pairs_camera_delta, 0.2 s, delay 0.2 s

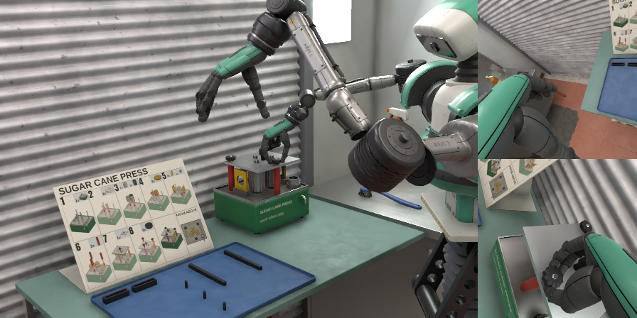R 123 1 1914, 5 96 27, -99 2 12, 23, tips 12 28 124, 24 67 125, 6 64 125, -10 41 58, -21 40 52. L -8 -89 1130, 4 96 26, 100 -2 -8, 96, tips 15 12 123, 21 -106 124, 4 -106 125, -13 -107 122, -28 -104 102. Base. Camera 739, -4 -96 -26

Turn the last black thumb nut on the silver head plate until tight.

R: position x=-2 y=+1 z=-3 rotation rx=+0.0 ry=+1.7 rz=+0.8 grip=+3 thumb thumb_x=+0 thumb_y=-1 thumb_z=+0 index index_x=+0 index_y=+2 index_z=+0 middle middle_x=+0 middle_y=+1 middle_z=+0 ring ring_x=+0 ring_y=-1 ring_z=+1 little little_x=+0 little_y=+0 little_z=+0 | L: position x=-1 y=+1 z=-1 | base forward=+0 left=+0 turn_left=+0.0
